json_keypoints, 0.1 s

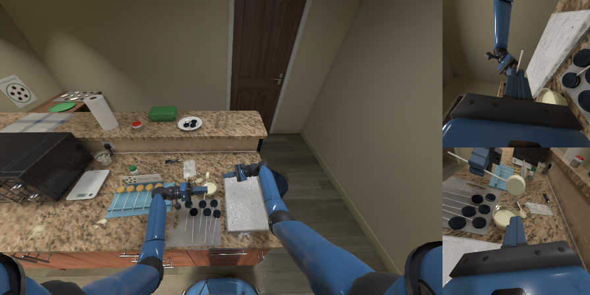R 622 -34 1057, 6 92 -39, 88 14 45, 0. L 516 73 1090, 14 -99 -8, -11 7 -99, 3. Base. Camera 113 -2 1775, 72 -1 -69, -2 -100 0
{"right": {"points": [615.1, -144.3, 1104.3, 613.1, -35.4, 1052.9, 630.8, -32.7, 1061.9]}, "left": {"points": [498.9, 191.0, 1099.5, 514.5, 73.4, 1078.2, 517.0, 71.8, 1101.3]}, "base": [0.0, 0.0, 0.000]}

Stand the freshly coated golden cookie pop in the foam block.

{"right": {"points": [614.2, -135.6, 1123.1, 595.7, -29.1, 1069.9, 609.8, -22.3, 1082.4]}, "left": {"points": [506.8, 192.4, 1094.0, 516.8, 72.7, 1082.0, 517.1, 72.9, 1108.0]}, "base": [-0.1, 0.1, 0.000]}
